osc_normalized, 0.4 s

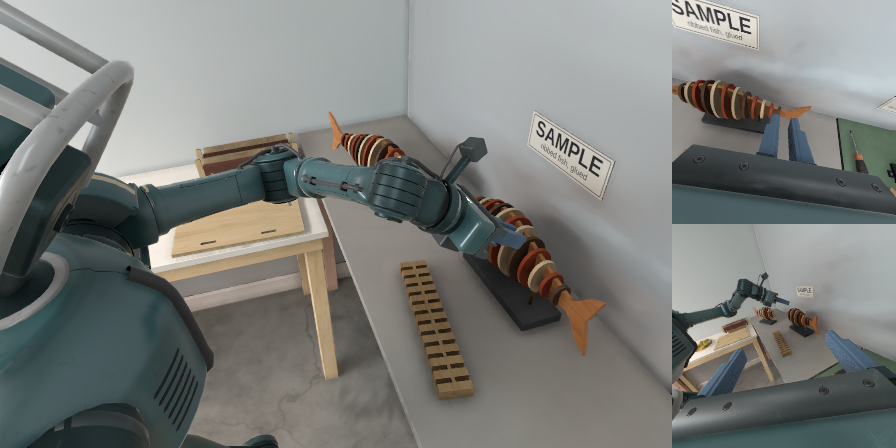R 333 -407 316, 53 84 -8, 84 -53 -2, 110. L 598 -4 270, 82 -12 -56, -15 -99 0, 13. Base. Camera 204 -372 681, 27 75 -60, 91 -40 -8

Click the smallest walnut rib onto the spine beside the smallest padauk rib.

done
